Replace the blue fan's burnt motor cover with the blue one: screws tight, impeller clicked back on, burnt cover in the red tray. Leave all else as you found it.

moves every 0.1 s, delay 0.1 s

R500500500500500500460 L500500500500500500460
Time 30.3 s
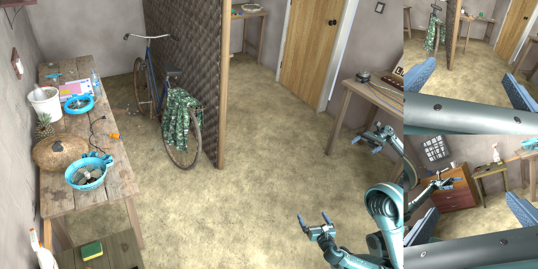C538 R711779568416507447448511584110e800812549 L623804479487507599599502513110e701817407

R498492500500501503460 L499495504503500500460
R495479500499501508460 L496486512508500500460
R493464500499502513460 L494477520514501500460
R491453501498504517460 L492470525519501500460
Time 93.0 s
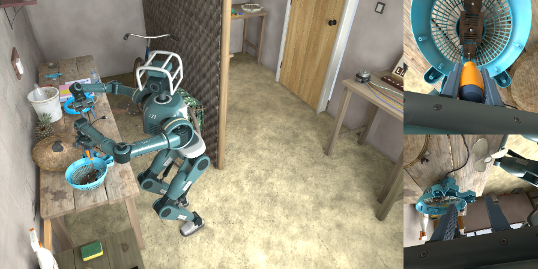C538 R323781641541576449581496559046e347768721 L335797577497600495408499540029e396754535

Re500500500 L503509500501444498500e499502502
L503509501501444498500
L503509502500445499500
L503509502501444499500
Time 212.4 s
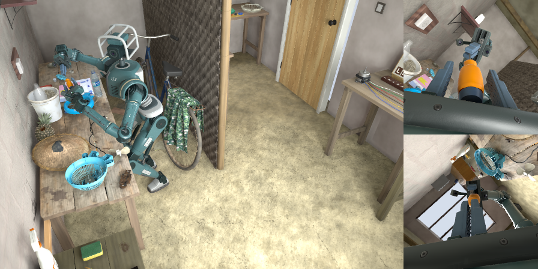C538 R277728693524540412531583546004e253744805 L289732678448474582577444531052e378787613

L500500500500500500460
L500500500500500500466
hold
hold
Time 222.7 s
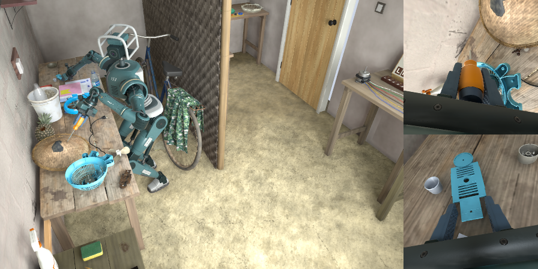C538 R182836888437559551563500578046e277763841 L315765609446569452551572547030e407759610

R500504500
R500504500
R500503500
R500503500
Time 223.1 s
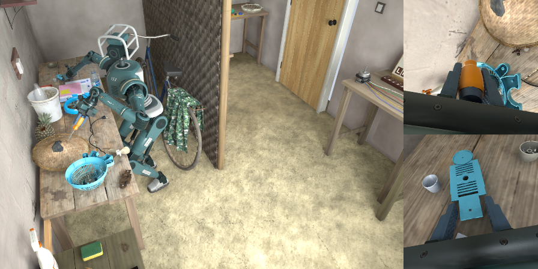C538 R182838889437559551562500578046e276764841 L315765609446569452551572547030e407759610

R500500500
hold
hold
hold
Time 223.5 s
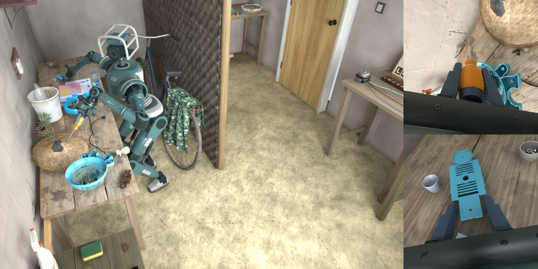C538 R182838888437559551562500578046e276764841 L315766609446569452551572547030e408759610

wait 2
R500500500500500500496
hold
R500500500500500500496
hold
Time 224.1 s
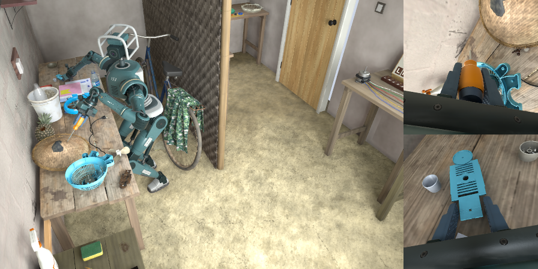C538 R182838888437559551562500578042e276764841 L315765609446569452551572547030e407759610

R500500500500500500496
hold
R500500500500500500496
hold
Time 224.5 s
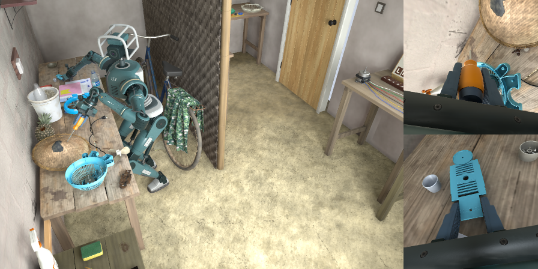C538 R182838888437559551562500578034e276764841 L315765609446569452551572547030e407759610

R500500500500500500496
hold
R500500500500500500496
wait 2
R500491500
R501480500
R505470500
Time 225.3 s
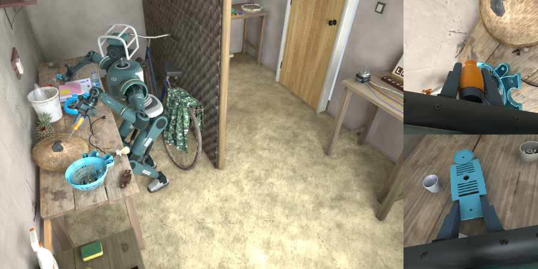C538 R182837888437559551562500578033e277763841 L315766609446569452551572547030e408759610

R511468499500501501500
R529478498500503500500
R546490497500504500500
R555498496500505500500
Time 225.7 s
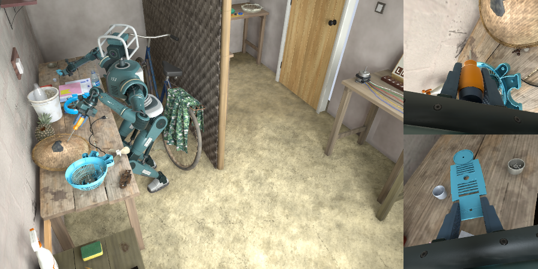C538 R191825888439559553565499576033e294758852 L315766609446569452551572547030e407759610

R557502495500506500500e549496519
R557503495500506500500e547498514
R558504496499506500500e545496510
R558504496500506500500e543496507
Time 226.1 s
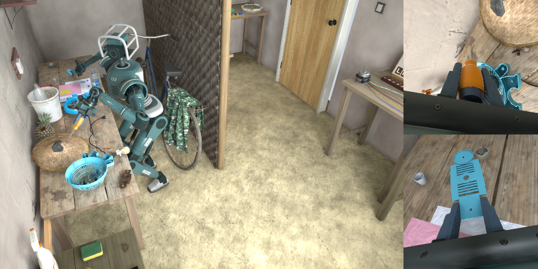C538 R212825885442558557570500571033e310757858 L315766609446569452551572547030e407759610

R557504496500506500500e543495504
R554506496500506500500e541496502
R549511497500505499500e536498500
R536518497
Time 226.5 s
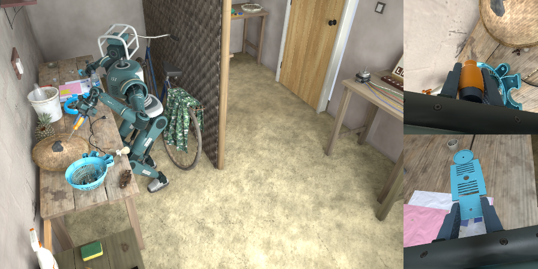C538 R236826883447558562576500565033e328755859 L315765609446569452551572547030e408759610

R522523498500502500500
R510521499500502500500
R503517500
R500510501
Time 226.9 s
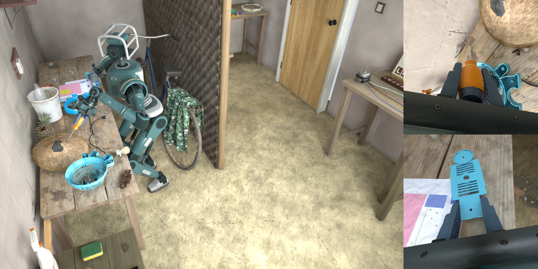C538 R247835882450558564578500562033e333758859 L315765609446569452551572547030e408759610

hold
hold
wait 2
R500501499
R500502500
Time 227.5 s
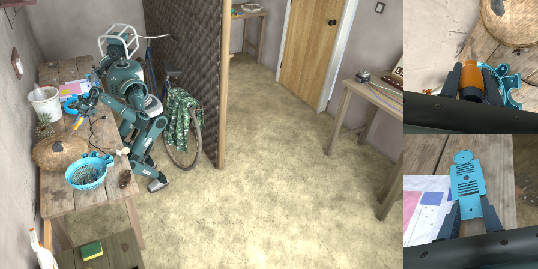C538 R247837882450558564578500562033e332758859 L315765609446569452551572547030e408759610

R500502500
R500502500
R500503500
R500503500e502504500
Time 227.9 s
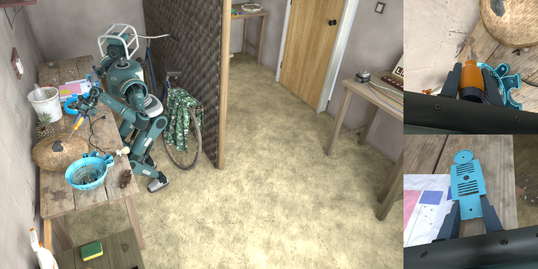C538 R247838882450558564578500562033e332759859 L315765609446569452551572547030e408759610

R500503500
R500500500
hold
hold
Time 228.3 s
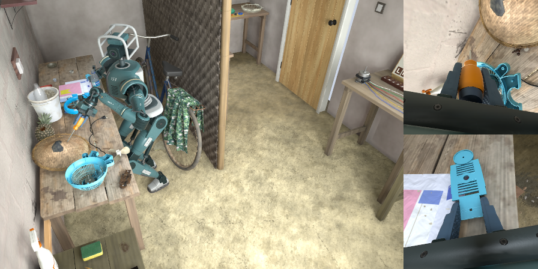C538 R247838882450558564578500562033e332760859 L315766609446569452551572547030e408759610

hold
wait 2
R500500500500500500512e497498500
Re497498500
hold
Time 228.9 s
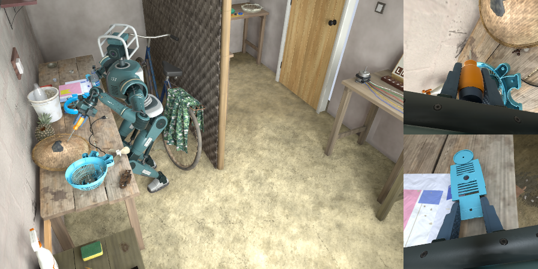C538 R247838882450558564578500562036e332759859 L315765609446569452551572547030e408759610

hold
hold
hold
R501492500
R500483501499500500525
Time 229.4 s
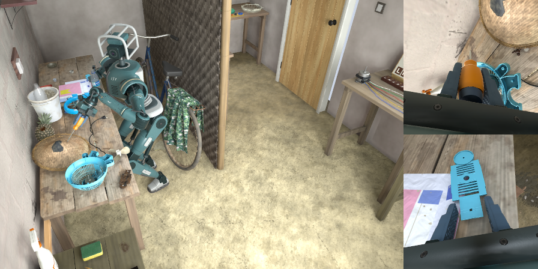C538 R247837882450558564578500562045e332758859 L315765609446569452551572547030e408759610

R499475502498500498500
R497472505496500496500
R494479508491500493500e497475498
R492488511487500490500e490476498
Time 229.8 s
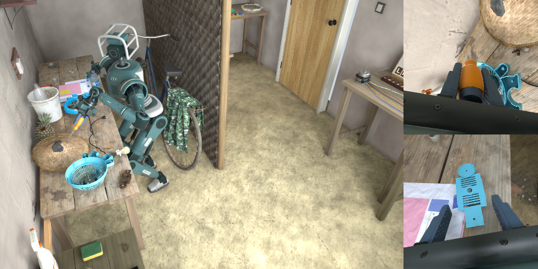C538 R246827884454566559579500562070e333749858 L315766609446569452551572547030e408759610

R490493511486500488500
R490494512486500488500
R490495511485500489500
R490494511485501489500
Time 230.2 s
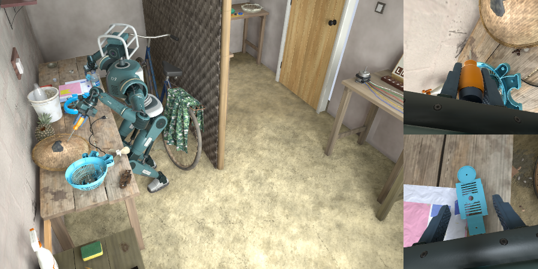C538 R242824889465582546579499562070e327741858 L315766609446569452551572547030e408759610

R490493511486501488500
R491494510486500488500
R492495508487499491500
R494496506490499493500
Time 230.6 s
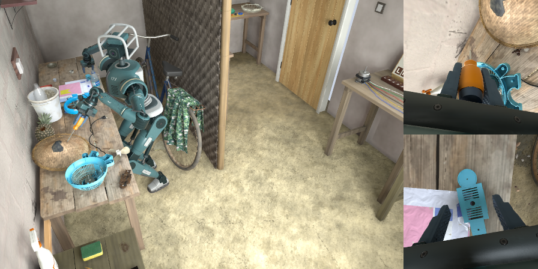C538 R238821894479594527579500561070e317741857 L315766609446569452551572547030e408759610

R497497503495500496500
hold
hold
hold
hold
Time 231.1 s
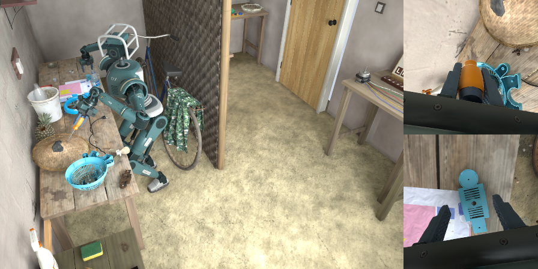C538 R237820895484597520579500561070e312744857 L315765609446569452551572547030e408759610

hold
R502509498500500500504
R503519496
R503526495
R504529495
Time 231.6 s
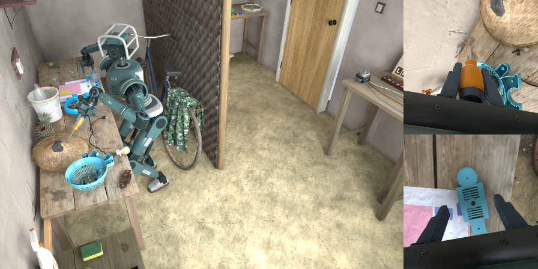C538 R238824894484597521579500561074e312745857 L315765609446569452551572547030e408759610

R503526496
R502521498
R501516499
R500512500
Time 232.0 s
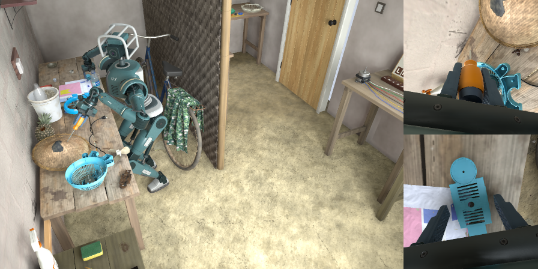C538 R239836892484597521579500561074e309748857 L315765609446569452551572547030e408759610

hold
hold
R500500500
hold
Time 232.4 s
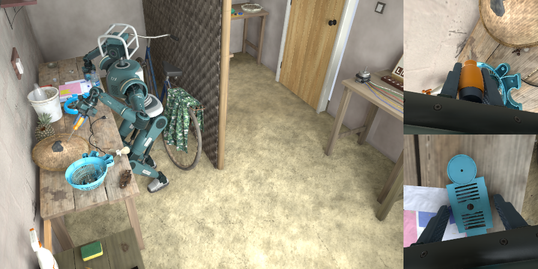C538 R239838892484597521579500561074e309748857 L315766609446569452551572547030e408759610

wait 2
R500502500
R500503500
R500503500
R500503500
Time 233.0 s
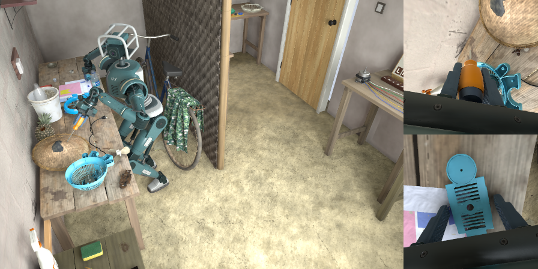C538 R239839892484597521579500562074e308748857 L315765609446569452551572547030e408759610

R500503500
R500503500
R500500500
hold
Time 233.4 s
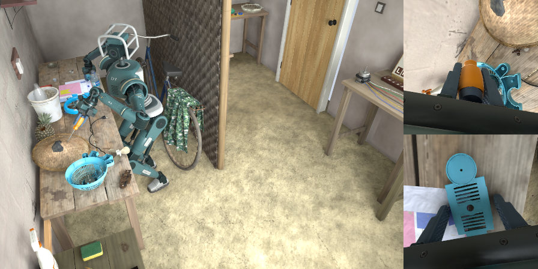C538 R239839892483596520579501561073e308749857 L315766609446569452551572547030e408759610

hold
hold
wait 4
R500499500500500500494
hold
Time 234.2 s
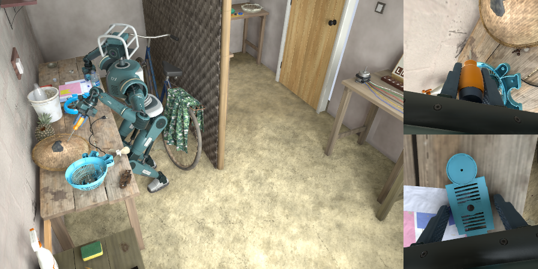C538 R239839892484597521579500562074e308749857 L315765609446569452551572547030e408759610

hold
R500500500500500500494
hold
R500500500500500500494
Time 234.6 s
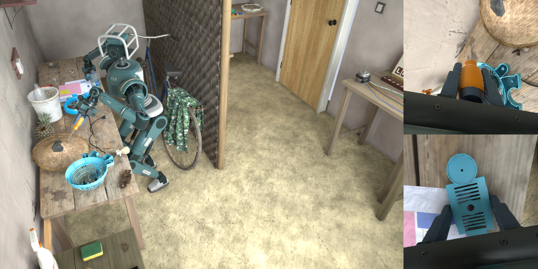C538 R239839892484596521579500562062e308748857 L315765609446569452551572547030e408759610

hold
R500501500500500500494
hold
R500501500500500500494
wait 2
R500490500
R500478500
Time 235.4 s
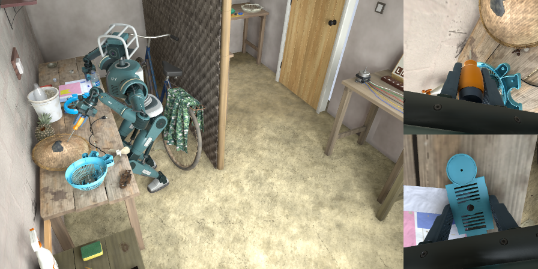C538 R239839892484596521579500562058e308748857 L315766609446569452551572547030e408759610

R501466500
R501460499502500501500
R501456496505500504500
R501453493507499506500
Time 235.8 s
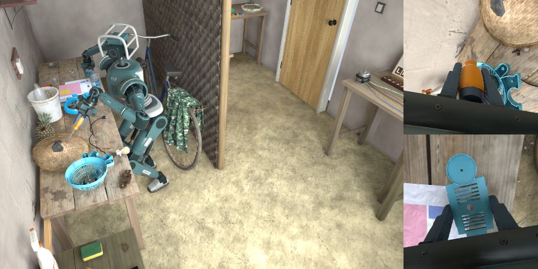C538 R239826892483596522579500561058e314744857 L315765609446569452551572547030e408759610

R502451491509499509500
R503451489511499510500
R503451488513499511500
R503451487513498511500e530480492
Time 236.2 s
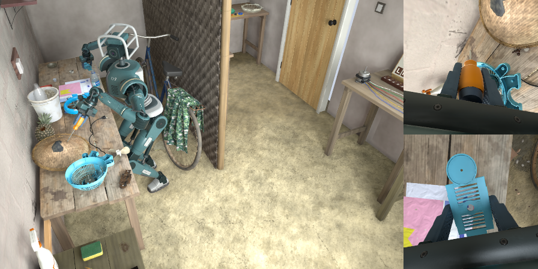C538 R240805888472590534578501562058e326733856 L315765609446569452551572547030e408759610

R504451487513498512500e530485492
R504450487513499512500
R504450487513499511500e525488491
R503451487513499511500e523504497
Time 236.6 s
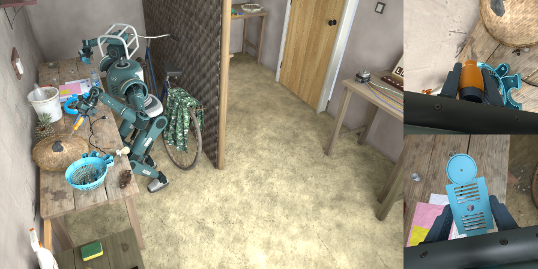C538 R241784882457575550577501564058e338725852 L315765609446569452551572547030e408759610

R503458489511499510500e520518503
R502468492509499507500e513525507
R501482496505500504500e505516505
R500494499e501506502
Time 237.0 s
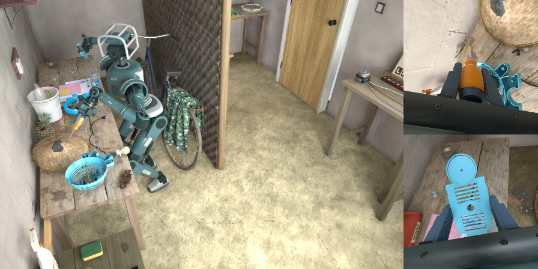C538 R243764877446558562575500566058e347732852 L315765609446569452551572547030e408759610

hold
hold
hold
B501503500
B502507501
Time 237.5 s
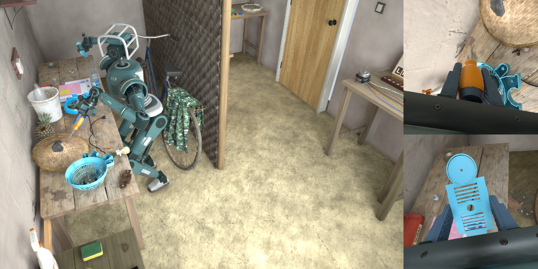C538 R243764877446557562576500565058e347732852 L315765609446569452551572547030e408759609

B503513502
B504518503
B505523503
B505526503
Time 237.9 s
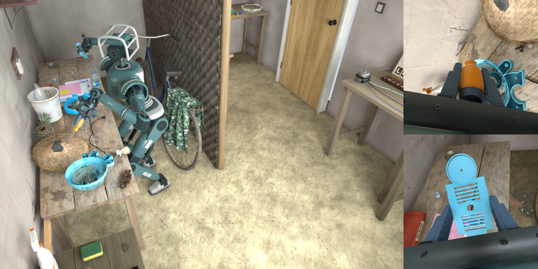C538 R244764871446557562575500566058e348732845 L318765603447569451551572547030e411759603

B506530504
B507533505
B508535505
B508536505
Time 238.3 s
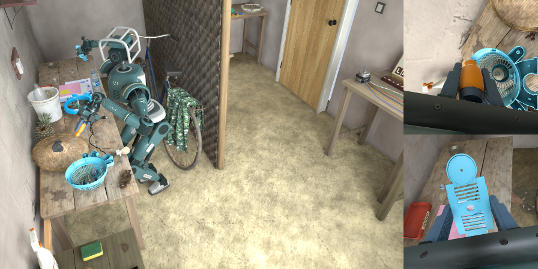C538 R247764858445557561575500567058e351732835 L323765591447569451550572548030e416759594

B508537505
B508537505
B508536505
B508534505
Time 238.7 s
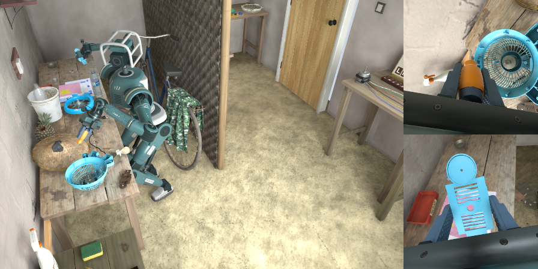C538 R250764841444557560574500568058e355732820 L331765575448569450550572548030e424759579

B507532504
B506529504
B505525503
B505521503
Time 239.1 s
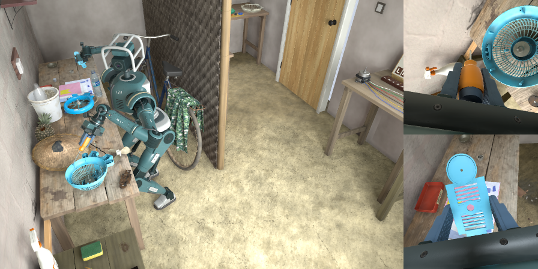C538 R254764826444557560573500569058e359732806 L338766561449569450549572549030e431759566

B504516502
B502511502
B501506501
B500503501
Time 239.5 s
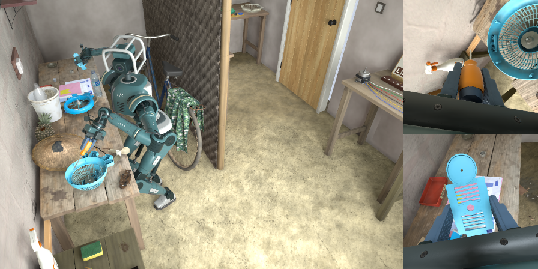C538 R256764818443557559572500569058e361732799 L342766554449569449549572550030e435759560

B500505504
B500511510
B500518516
B499524520
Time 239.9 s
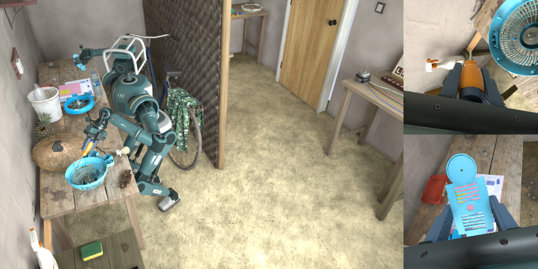C538 R255764815442558558571500570058e361732796 L345765552450569448548572550030e438759558

B499529523
B499532526
B499535529
B499536530
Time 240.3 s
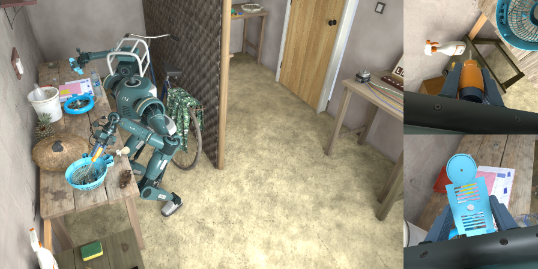C538 R254764793438557554566500575058e361732781 L364766538454569445544572554030e459759551

B498535530
B498534528
B499532527
B499529524
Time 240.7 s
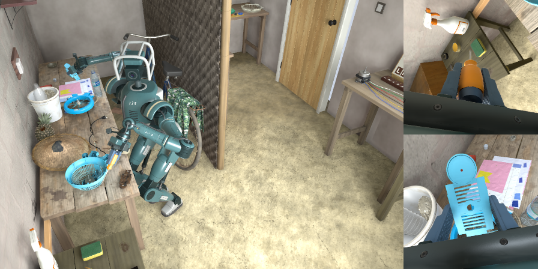C538 R255764769434557548559500581058e362732767 L387765524459569441539572557030e480759546

B499524521
B499519516
B500513511
B500507506
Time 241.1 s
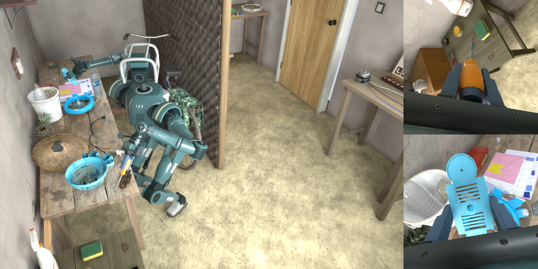C538 R256764754431557544554500584058e363732760 L401766517462569439536572559030e490759545

hold
hold
hold
hold
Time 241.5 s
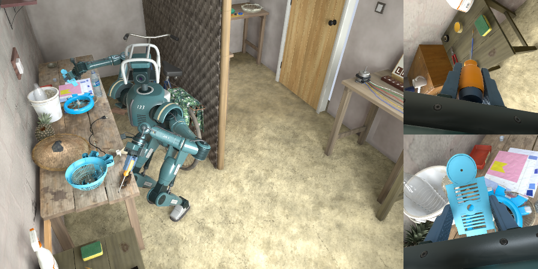C538 R256764752431557543553500585058e363732758 L404765516463569438535572560030e493759544

hold
R501503486499497499500e496513504
R502506470499493498500e492526508
R502508456498489498500e486527506
